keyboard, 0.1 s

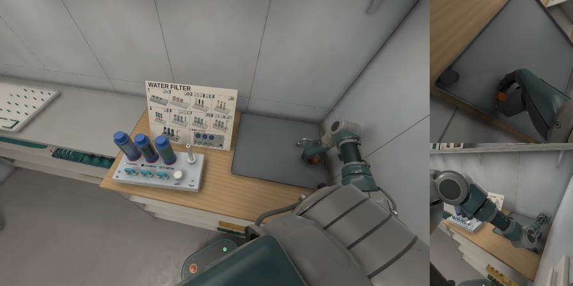R 473 712 379, 45 89 -9, -87 46 18, 28, tips 15 25 124, 23 68 125, 7 68 125, -10 40 66, -21 39 60. Base. Head -27 56. Camera 739, 0 83 56, 100 0 0

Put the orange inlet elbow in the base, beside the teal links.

> x8 thumb 0 2 0 index -1 -2 0 middle 0 -1 0
